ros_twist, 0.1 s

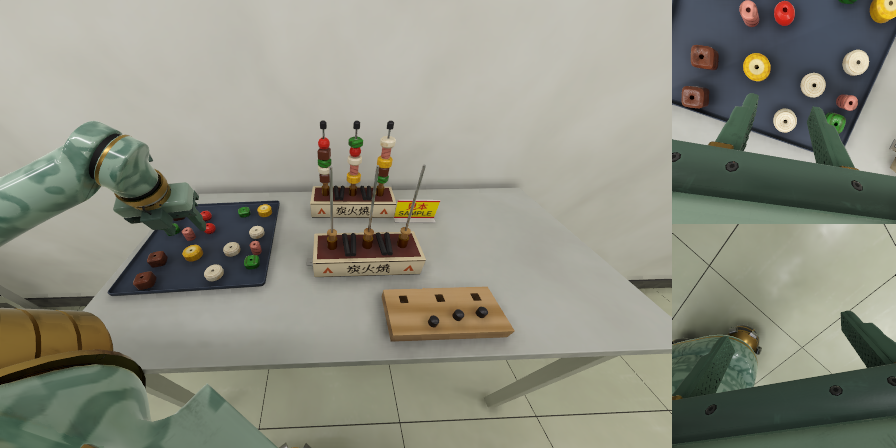R 368 -434 599, 0 0 -100, 0 -100 0, 110. L 331 506 946, 25 25 -93, 68 -73 -1, 52. Base. Head 30 42. Camera 182 42 1278, 65 37 -67, 50 -87 0

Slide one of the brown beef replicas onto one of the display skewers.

right_twist: {linear: {x: 0.000, y: 0.000, z: 0.000}, angular: {x: 0.00, y: 0.00, z: 0.00}}
right_gripper: {position: 0.110}
left_twist: {linear: {x: -0.091, y: 0.194, z: -0.102}, angular: {x: 0.00, y: -0.04, z: 0.30}}
left_gripper: {position: 0.052}
cmd_vel: {linear: {x: 0.000, y: 0.000}, angular: {z: 0.00}}
head: {pan: 0.00, tilt: 0.00}
